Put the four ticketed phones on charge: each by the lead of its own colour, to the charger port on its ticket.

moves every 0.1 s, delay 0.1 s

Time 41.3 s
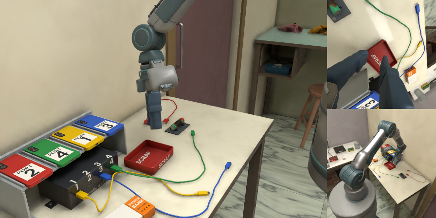C524 R493608460508595470526469409036e554481462

R513505550501469500500
R512506549501468500500
R511508549502469500500
R511511549502469500500
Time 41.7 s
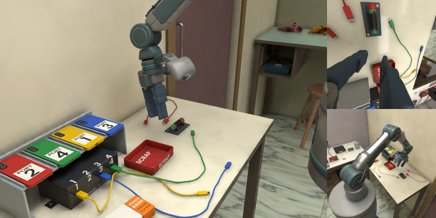C524 R497610480519595476563469428036e553487471

R510513551501469501500
R510516555501472500500
R509519556501477500500
R508524546501485500500
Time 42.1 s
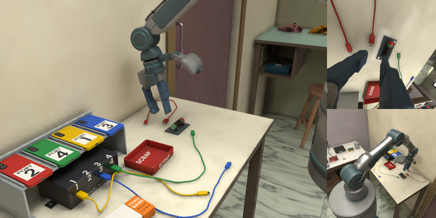C524 R501615501527595486586470459036e553495479

R506524531
R504517515
R502507505502500501500
hold
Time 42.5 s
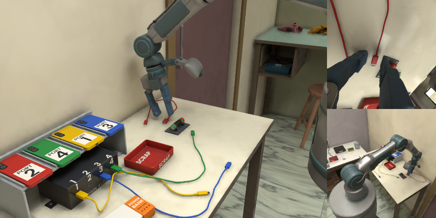C524 R503623512528595489589470467036e552504486

hold
R500500499500500500500
hold
hold
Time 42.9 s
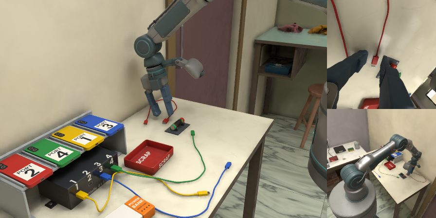C524 R503623512527596490590471467036e552504485

R501508497500501500483
R502516495500502500500
R502519495
R502514498
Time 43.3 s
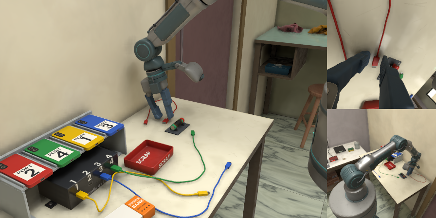C524 R503627511527596489589471465021e552506485

R501507500
hold
R501502500
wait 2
R504501499
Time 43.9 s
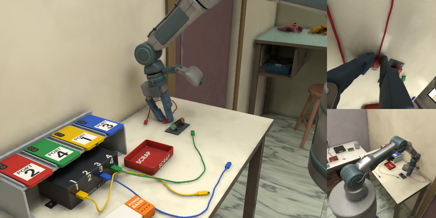C524 R503629511527596489589471465018e551508485

R505500498
R505502498
R503504499
hold
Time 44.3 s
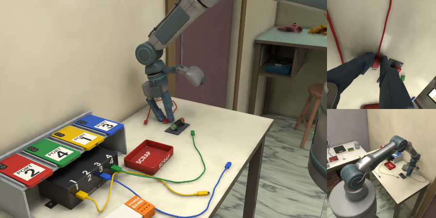C524 R503629511527596490589471465019e551507485

R503504499500500499490
hold
hold
hold
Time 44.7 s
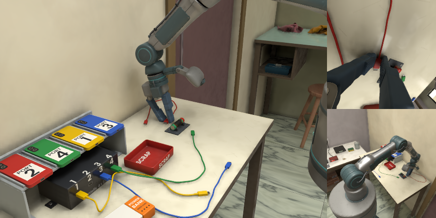C524 R503629511527596490589471465015e551507485

hold
hold
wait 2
R501485498
R499465495
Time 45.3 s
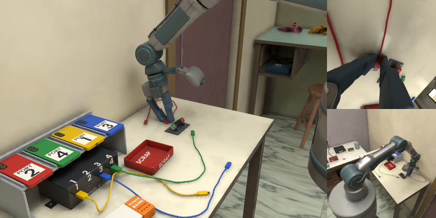C524 R503629511527596490589471465014e551507485

R494444491
R492437488
R490432486
R490432485
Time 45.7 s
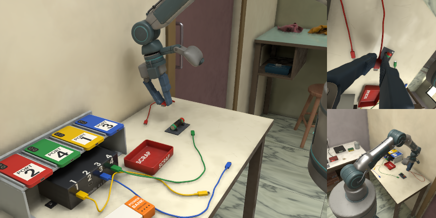C524 R501611508527596490589471465014e554494482

R490433483499501500500
R491434482499503500500
R492436475499507500500
R493439467499511499500
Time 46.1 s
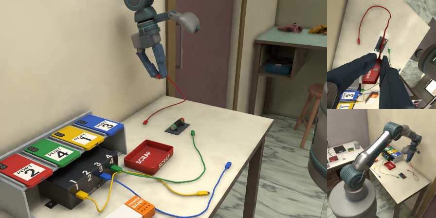C524 R497584501527596489589471464014e559481476

R496446456499515499500
R499453449499518499500
R503460442499521500500
R506466439499522500500
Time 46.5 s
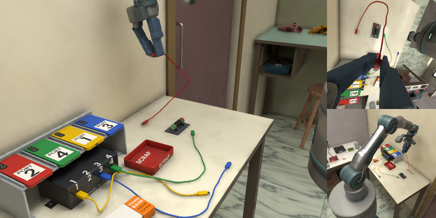C524 R495559482524596483578470445014e564469467

R513476436499522500500
R521487434499522499500
R528498435498523500500
R533506437498523500500
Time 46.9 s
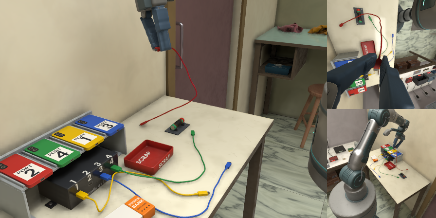C524 R499551460519595477560470426014e574456456

R535511439498523500500
R535513439498523500500
R531517439499522500500
R524522440499522500500
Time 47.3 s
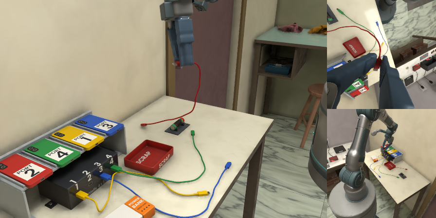C524 R512554435511595471534469411014e587445447

R506532444499523500500
R487540451498523500500
R469546461498523500500
R458548469498522501500
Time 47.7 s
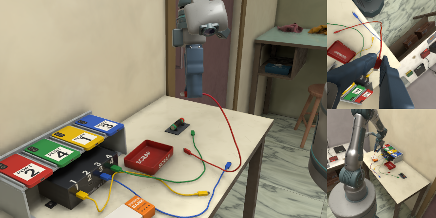C524 R514567411501595468501468405014e588445439

R452549477499523502500
R450549481499523502500
R448548487500522502500
R447548491500520502500
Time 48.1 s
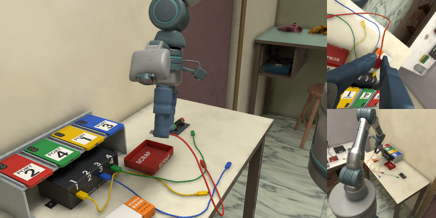C524 R495586401491594468472467410014e571458432

R446548496500516502500
R446549500499513502500
R449550505499509502500
R455551508500506502500
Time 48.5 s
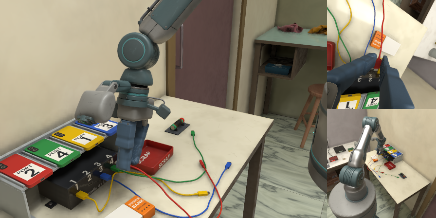C524 R474605399485594470454467418014e555478429

R466546510
R477538510
R488523508
R496511505
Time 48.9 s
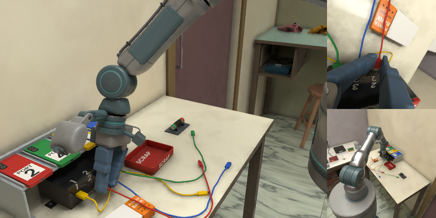C524 R462620402483594471451466419014e545498430

hold
hold
hold
hold
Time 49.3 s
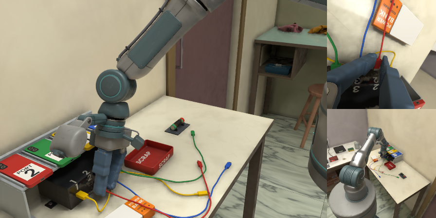C524 R461622403482594471451466419014e544501430

hold
hold
R499500501
R497499503
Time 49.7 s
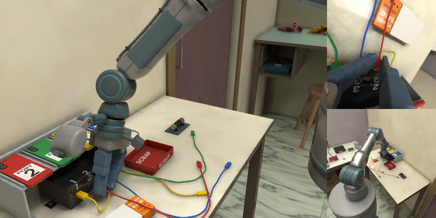C524 R461622403482594471452466419014e544501430

R496499504
R496500504
R496500503
R496500503
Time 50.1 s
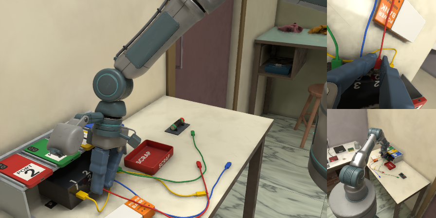C524 R459622404482594471452466419014e544502431

R496500503
R495500504
R494500505
hold
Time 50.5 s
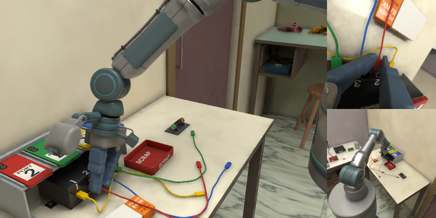C524 R457622405483594471451466419014e543504431

hold
hold
hold
hold
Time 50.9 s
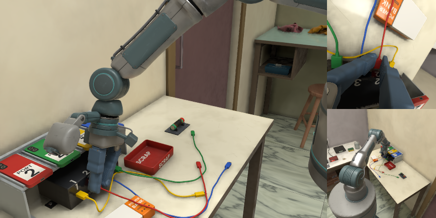C524 R457622405483594471451466419014e543505432

R495500504
hold
R494500505
R493500505
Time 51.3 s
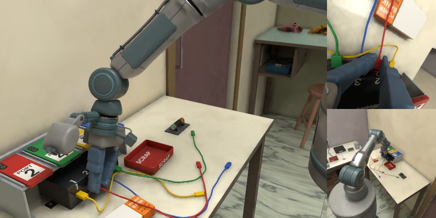C524 R457622405483594471451466419014e543505432

hold
hold
R499500502500500501500
R502500500500500500500
R502500499
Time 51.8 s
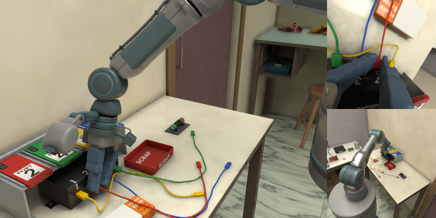C524 R456622406483594471451466419014e543505432

hold
R502500500
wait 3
R501500500500500500510
R501500500500500500506
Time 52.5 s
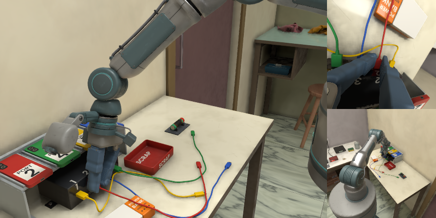C524 R456622406483594471451467419014e543505432

hold
R502500502
R503491500
R508483500500499500500
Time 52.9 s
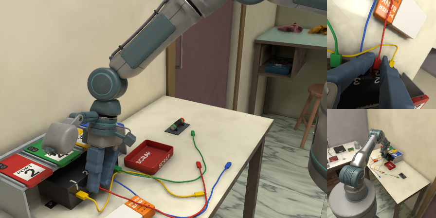C524 R456622405484594471451467419019e543505432

R521479504499494498500
R533482509498488495500
R536488513497481492500
R533494513497475489500
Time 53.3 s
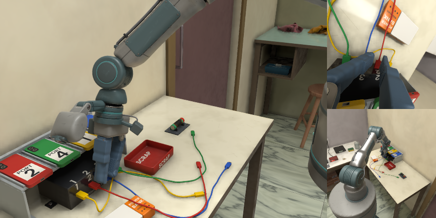C524 R463615407488594469457467416020e545497434

R530498512498472487500
R528499511499472487500
R527498510500472487500
R526499511501472487500
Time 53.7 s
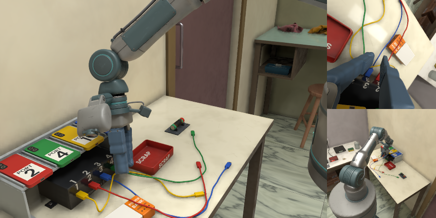C524 R474614411511594466480469407020e544500437

R525499512502472488500
R526499512503472488500
R526499513504472488500
R525500513505473488500
